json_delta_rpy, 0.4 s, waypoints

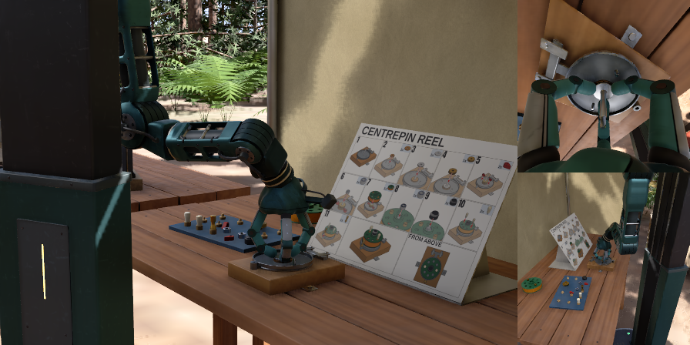R 103 -339 39, 0 0 -100, -88 48 0, 25, tips 0 -21 137, 18 11 137, -17 10 137. Base. Camera -1225 -934 477, 88 43 -18, 44 -90 1

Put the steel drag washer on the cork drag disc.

{"arm": {"position": {"x": 0.4, "y": 0.1, "z": 13.8}, "grip": 0.21, "thumb": {"thumb_x": 0.0, "thumb_y": -4.5, "thumb_z": 0.0}, "index": {"index_x": 3.1, "index_y": 2.1, "index_z": 0.0}, "middle": {"middle_x": -4.2, "middle_y": 2.1, "middle_z": 0.0}}}
